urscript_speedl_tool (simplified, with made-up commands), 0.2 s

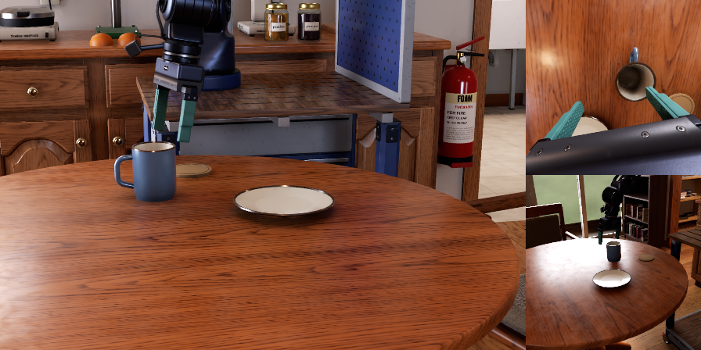R -164 312 1461, -15 99 -9, -47 1 88, 110. Camera 447, 0 26 97, 100 0 0

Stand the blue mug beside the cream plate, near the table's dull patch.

speedl(in_tool([0.043, 0.107, 0.011, 0.00, 0.00, 0.00]), a=5)
rq_move(0)
